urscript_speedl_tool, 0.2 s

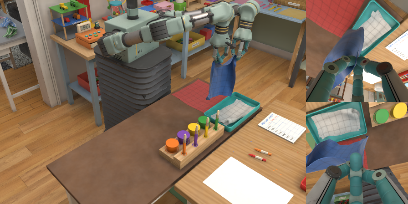R 304 684 1278, 0 100 0, -100 0 3, 15, tips 0 4 140, -16 0 132, 23 -15 127. L 430 720 1389, -17 95 -27, 93 25 28, 0, tips 0 7 148, 8 -5 149, -6 -1 148. Base. Camera 1009, -1 59 81, 100 1 0

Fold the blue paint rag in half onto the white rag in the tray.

speedl(in_tool([-0.003, -0.007, 0.048, 0.04, 0.04, -0.35]), a=5) # right
rq_move(225) # right
set_thumb([0.000, 0.000, 0.000]) # right
set_index([0.000, 0.000, 0.000]) # right
set_middle([0.000, 0.000, 0.000]) # right
speedl(in_tool([0.020, 0.024, -0.049, -0.23, 0.14, 0.07]), a=5) # left
rq_move(231) # left
set_thumb([0.000, 0.000, 0.000]) # left
set_index([0.000, 0.000, 0.000]) # left
set_middle([0.000, 0.000, 0.000]) # left
set_base([0.000, 0.000, 0.00])
